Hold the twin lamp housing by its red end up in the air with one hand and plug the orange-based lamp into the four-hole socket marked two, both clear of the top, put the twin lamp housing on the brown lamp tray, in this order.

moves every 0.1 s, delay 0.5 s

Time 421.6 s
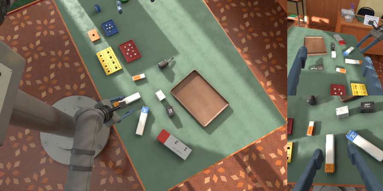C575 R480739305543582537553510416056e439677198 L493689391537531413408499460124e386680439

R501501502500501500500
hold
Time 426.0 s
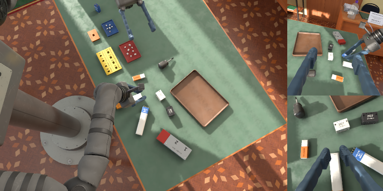C575 R497743315546586522541502409022e452663223 L498702365538537415410493457082e391687435

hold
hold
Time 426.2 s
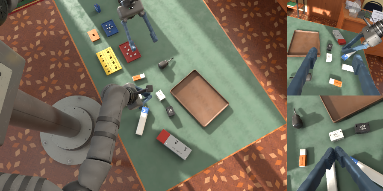C575 R505739313546586523540504408000e453660221 L500706356539539417411492455082e394689433

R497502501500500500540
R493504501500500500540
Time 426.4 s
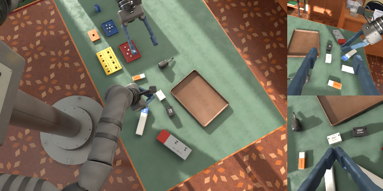C575 R506738312546586524540504408000e453659220 L500707354539540417412491454082e395690432

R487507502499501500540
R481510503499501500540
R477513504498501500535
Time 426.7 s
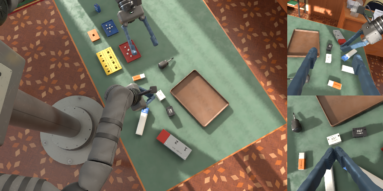C575 R507737312546586524540504408000e453659220 L500707354540540417412491454082e395690432

R475514504498501500500
R474515505
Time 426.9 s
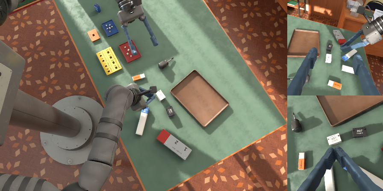C575 R506738312546586524540504408000e453659220 L500707354540540417412492454082e395690432

R473515505498501500500
R473516505
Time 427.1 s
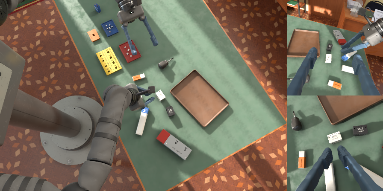C575 R504739312546586523539504408026e453659220 L500707354540540417412492454082e395690432

R475516505498502500500e502501511
R481517504e503497513
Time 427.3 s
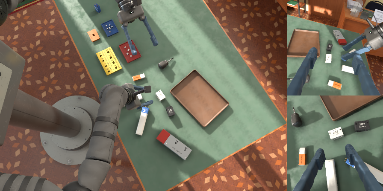C575 R501741313546586522539503408048e453660221 L500707354540540417412492454082e395690432

R487519504e502498513
R495522503
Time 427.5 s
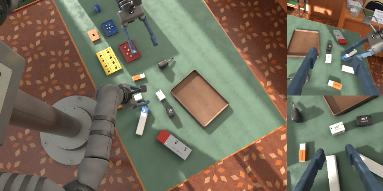C575 R497743314547586521538502408048e453661221 L500707354540540417412491454082e395690432

R500525503
R504526502
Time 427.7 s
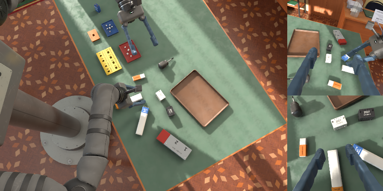C575 R493746314547586520538501407048e452663223 L500707354540540417412491454082e395690432

R506525502
R505520502
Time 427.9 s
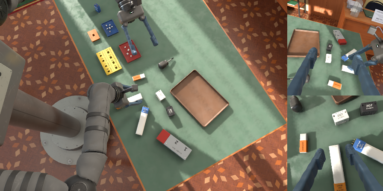C575 R489748315547586519537500407048e453663225 L500707354540540417412491454082e395690432

R504515502
R502509501
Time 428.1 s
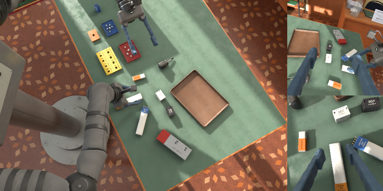C575 R489752316547586519537500407048e453663226 L500707354540540417412492454082e395690432

hold
hold
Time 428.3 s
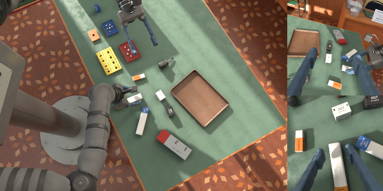C575 R489756316547586518537500407048e452665228 L500707354540540417412492454082e395690432

R500501500500500500460
R500500500500500500460
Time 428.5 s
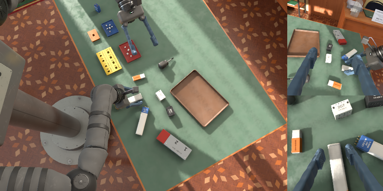C575 R490759316547586518537500407048e452668228 L500707354540540417412492454082e395690432

R500500500500500500460
hold
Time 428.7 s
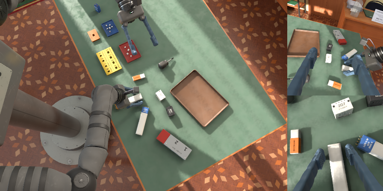C575 R490760317547586518537500407048e451669229 L500707354540540417412492454082e395690432

R500500500500500500460
R500500500500500500490
R500500500500500500490
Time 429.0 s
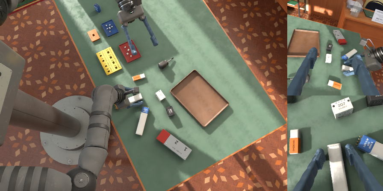C575 R491761317547586518537500407048e451670229 L500707354540540417412492454082e395690432

R500500500500500500490
hold
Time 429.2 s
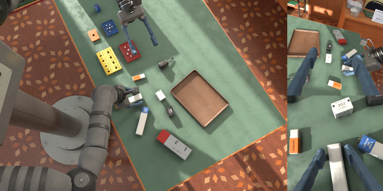C575 R490761317547586518537500407034e451670229 L500707354540540417412492454082e395690432

hold
hold
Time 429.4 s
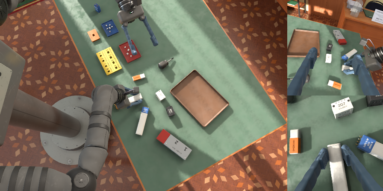C575 R490761317547586519537500407030e451670229 L500707354540540417412491454082e395690432

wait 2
R500496500
R500492500
R500483500
R501475499
R505467498
R512463496 L500500499
R523461492501501500500 L501503494
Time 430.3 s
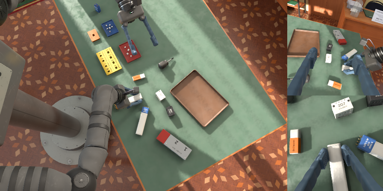C575 R490760317547586519537500407030e451670229 L500707354540540417412491454082e395690432

R535462488503501500500e504475484 L503506488501499501500
R546463484504502500500 L505512475502498502500
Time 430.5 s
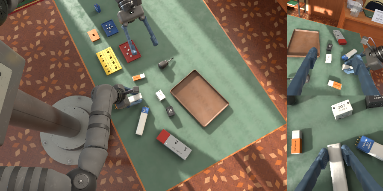C575 R490758317547586519537500407030e451669229 L500707354540540417412491454082e395690432

R554464481505502500500 L508517463503497503500
R559464479505502500500 L510523450504495504500
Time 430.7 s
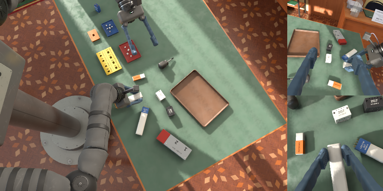C575 R491753316547586519537500407030e452666228 L500707354540540417412491454082e395690432

R561464479505502499500 L513528442505494505500
R561465478505502499500 L514530437506493505500e531524469
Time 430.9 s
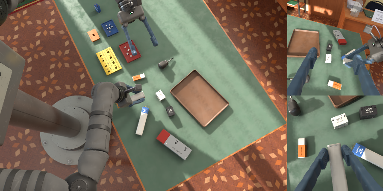C575 R495747315547586519536500407030e453662226 L501707353540540417412491454082e395690432

R561465479505502498500 L514531434507493505500e533527462
R561465478505502498500 L514531433508492504500e534529456
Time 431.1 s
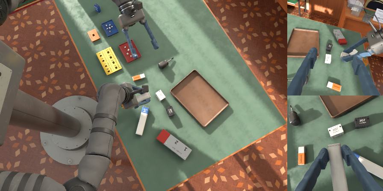C575 R502741313547586520535502406030e454658223 L501709349540541418412491453082e397691431

R561465478505502498500 L514531434509492504500e534529451
R561464478505502498500 L514531434509491504500
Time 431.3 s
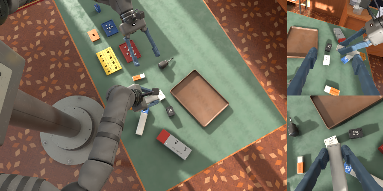C575 R511735309547585522534505406030e454655221 L503713342541544420414490450082e400693429

R560464479505502498500 L515531434509490505500
R556467480505502499500 L515531434510490505500
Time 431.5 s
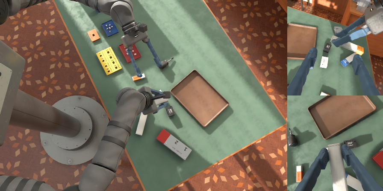C575 R521730306548585523533507406030e454653219 L505718332542548423416489447082e405696425

R550471482504501499500 L514530436510489504500
R536479487503501499500 L512525446509491503500e531507449
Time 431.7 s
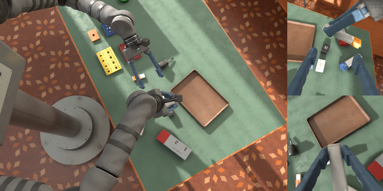C575 R530725303549584525532509406030e454651218 L508723321544552427418489443082e410701418

R523487492 L509519456508492502500e541485474
R513493495501501499500 L507515465507494502500e556457497
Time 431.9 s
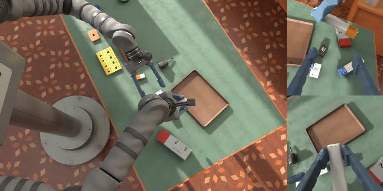C575 R540719299549583527532512406030e454650219 L510728311546556431421490439082e415705410

R509495497 L506514469506494502500e569434506
R506496498 L505515473505495503500e575418501
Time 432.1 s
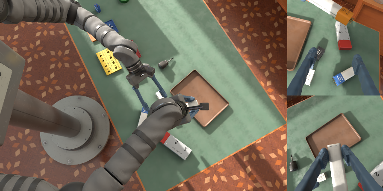C575 R549714296550582529531514406030e455649221 L512733301547561436425491435082e420709401

L506516476505494503500e574411488
R502499499 L507517480506494503500e564415474
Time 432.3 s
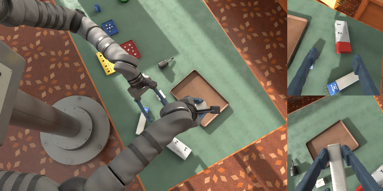C575 R555710294550581530531516406030e455648225 L514737292549565442428493431082e425712391

L508516481506494503500e549433463
L508514482506495503500e532458462
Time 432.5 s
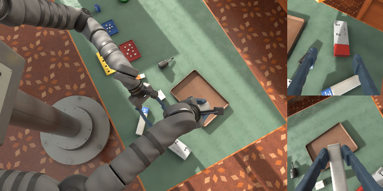C575 R557709293551581530530516406030e456648226 L515739285551567446431495428082e432707389

L507511483505495502500e518479465
L504507487
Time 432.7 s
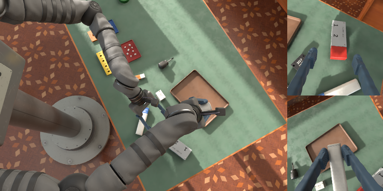C575 R558709293551581530530516406030e456648227 L515741280552569449433496426082e444696389

L502504492502498501500
hold
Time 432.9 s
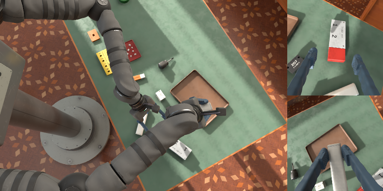C575 R558709293551581530530516406030e456648227 L516744276553571453435497424082e455683386

hold
hold
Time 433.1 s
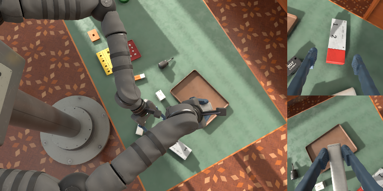C575 R558709293551581530530516406030e456648227 L518746274553573456437499422082e461674380

hold
L501504499
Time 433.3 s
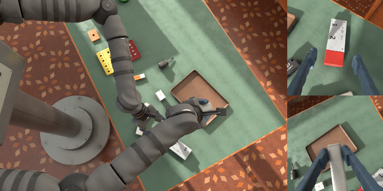C575 R558709293551581530530516406030e456648227 L519747271553574459439500421082e463673375

L502510498
L505518496
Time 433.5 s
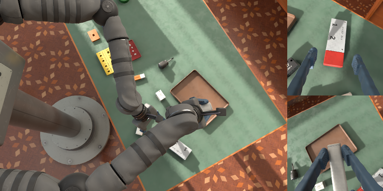C575 R558709293551581530530516406030e456648227 L519747271553574459439500420082e463672374

L507524494
L508526494
L508526494
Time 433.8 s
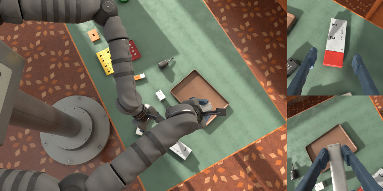C575 R558709293551581530530516406030e456648227 L519747271553574459439500421082e464672374

L506521495
L505515497
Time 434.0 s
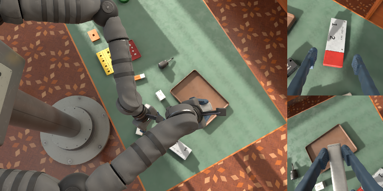C575 R558709293551581530530516406030e456648227 L519748271553574459439500421082e463673373

L502509498
hold
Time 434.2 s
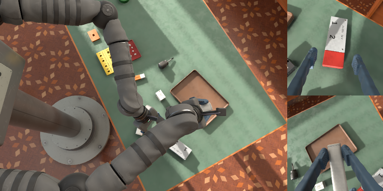C575 R558709293551581530530516406030e456648227 L520752270553574459439500421082e463675372

hold
L500500500500500500460
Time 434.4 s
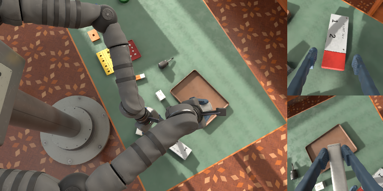C575 R558709293551581530530516406030e456648227 L521756269553574459439500421082e462678369

L500500500500500500460
L500500500500500500460
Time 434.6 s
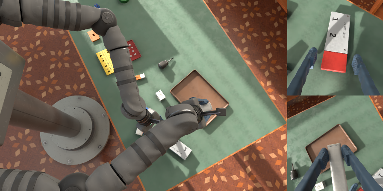C575 R558709293551581530530516406030e456648227 L522759268553575459439500421082e461679368

hold
hold
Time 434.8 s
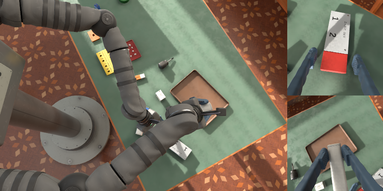C575 R558709293551581530530516406030e456648227 L522760268553574459439500421082e461680367

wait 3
L500500500500500500460
L500500500500500500490
L500500500500500500490
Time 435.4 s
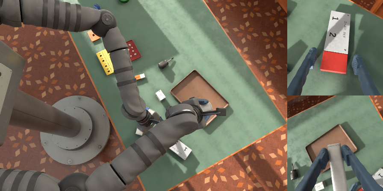C575 R558709293551581530530516406030e456648227 L522760268553574459439500421082e461680367

L500500500500500500490
hold
